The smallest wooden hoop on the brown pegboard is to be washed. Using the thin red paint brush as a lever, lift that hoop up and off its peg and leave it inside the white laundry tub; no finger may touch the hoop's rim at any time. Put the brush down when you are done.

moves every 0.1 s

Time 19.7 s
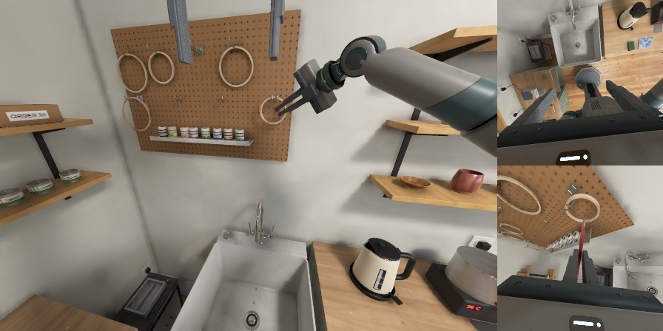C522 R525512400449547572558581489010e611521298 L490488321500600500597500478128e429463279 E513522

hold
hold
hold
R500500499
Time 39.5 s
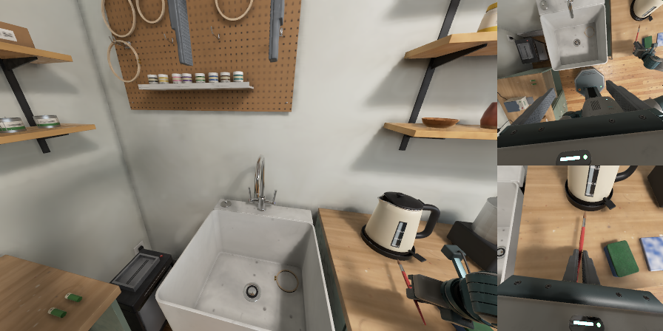C522 R618635323523583551591501458010e662556234 L490489322500600500597500478128e429463280 E513522

R504525496
R501523498
R499518498e499504506
R499513498
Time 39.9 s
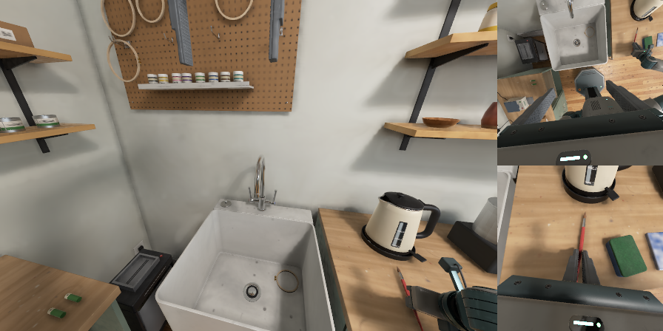C522 R619643322523583551591500458010e662559234 L490489322500600500597500478128e429463280 E513522

R499507499
hold
hold
hold
R498500500500500500525
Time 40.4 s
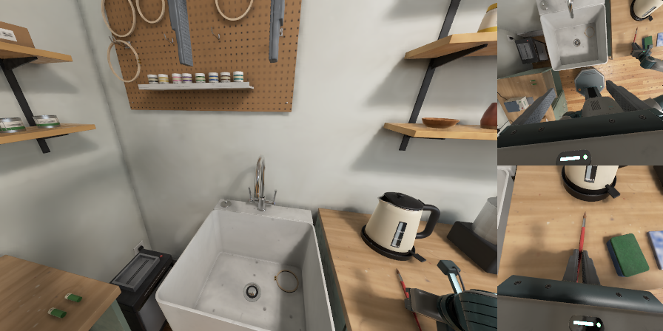C522 R619644322524583551591500458010e663560235 L490489322500600500597500478128e429463280 E513522

hold
hold
hold
R501499499500500500504
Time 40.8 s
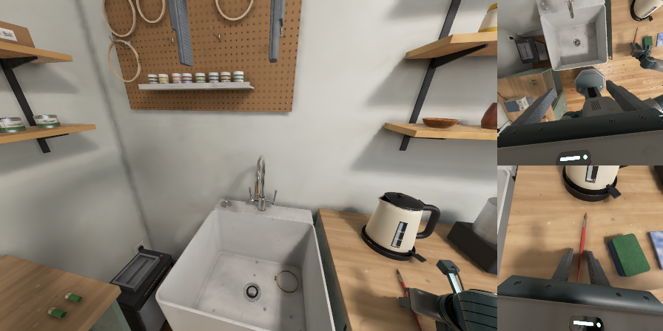C522 R619644322523583551591500458034e663560235 L490489322500600500597500478128e429463280 E513522

R500495499
R501488499500500500511
R499475500
R499462499500500500513
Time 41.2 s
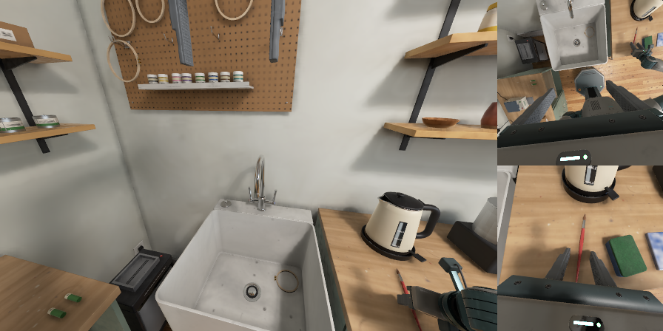C522 R619641322523583551591500458049e662559233 L491489322500600500597500478128e429463280 E513522

R498450499
R498443499500500500510
R499444500
R499450500e499480493
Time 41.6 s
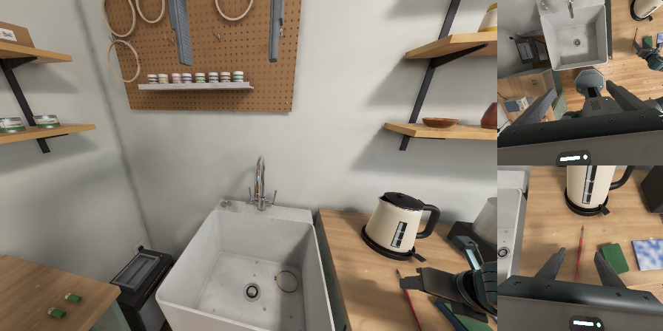C522 R619624322523583551591500458072e663553229 L490489322500600500597500478128e429463280 E513522

R499462500e499485496
R499474499500500499500e498489500
R499486499
R499493499500500499503
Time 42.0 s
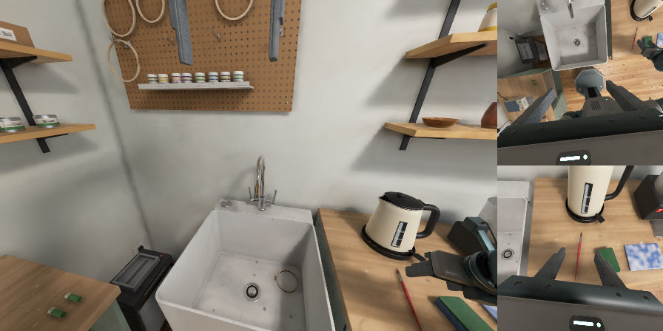C522 R619613322523583551591500458072e663549228 L490488322500600500597500478128e429463280 E513522

hold
R499498499500500500500
hold
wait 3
R498499500
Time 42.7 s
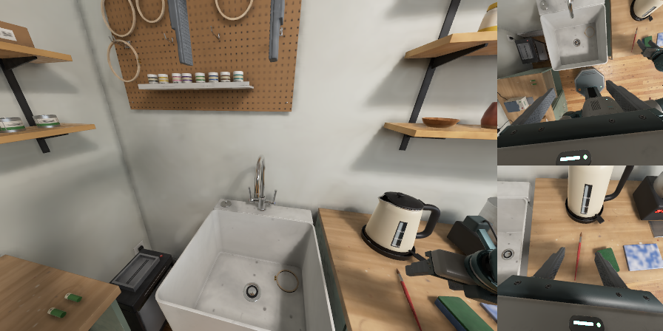C522 R619613322523583551591500458075e663549228 L490489322500600500597500478128e429463280 E513522

R497499500
hold
hold
hold
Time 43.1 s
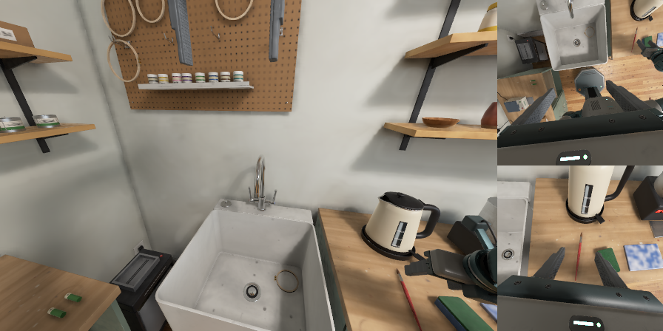C522 R619613322523583551591500458075e662549228 L490489322500600500597500478128e429463280 E513522

hold
hold
hold
hold
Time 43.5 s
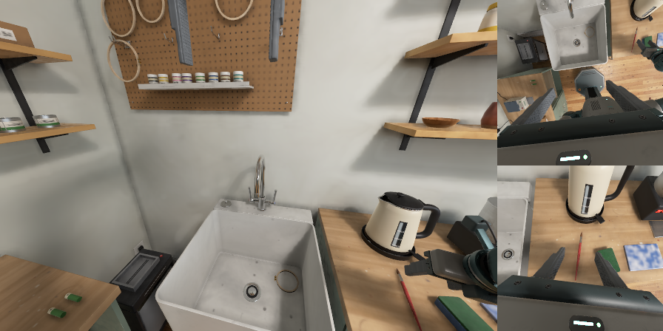C522 R618613322523583551591500458075e662549228 L490489322500600500597500478128e429463280 E513522

hold
hold
hold
hold
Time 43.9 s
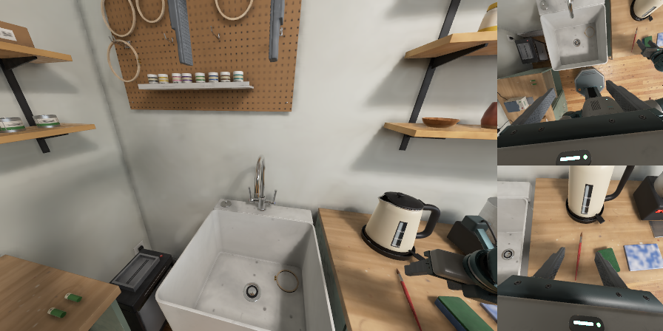C522 R618613322523583551591500458075e662549228 L490489322500600500597500478128e429463280 E513522

done
